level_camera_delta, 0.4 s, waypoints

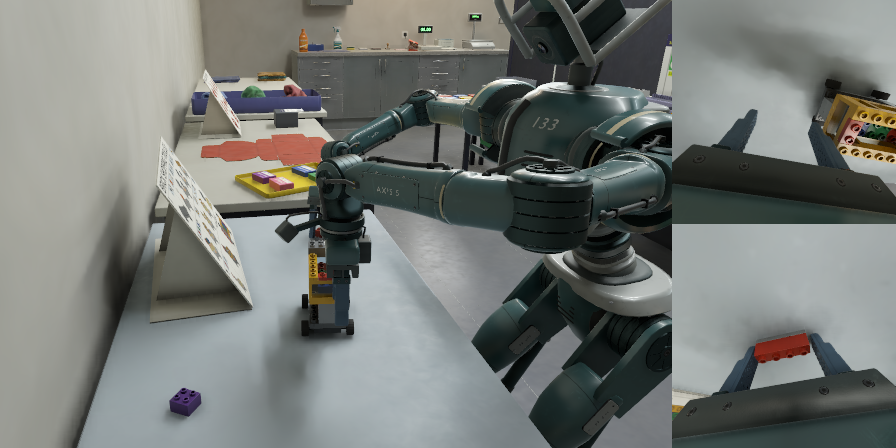R -21 518 1273, -10 94 -33, 95 0 -30, 72. L 7 426 758, -1 100 0, -4 0 100, 72. Base. Camera 533, 0 36 93, 100 0 0

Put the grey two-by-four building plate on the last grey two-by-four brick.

R500500500500500500481 L500500500 B500500500
